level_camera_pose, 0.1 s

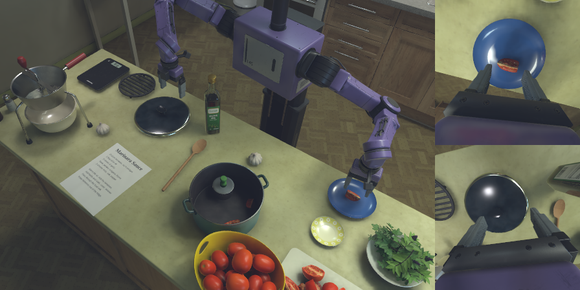R -182 954 1149, 0 100 0, 81 0 -59, 94. L 509 1054 723, 0 100 0, -88 0 48, 65. Base. Camera 1116, 0 75 66, 100 -1 0
R454738537500600500581500441094 L627764431500600500412500548065 B500500500

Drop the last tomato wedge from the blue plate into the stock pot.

L627770431500600500412500548065
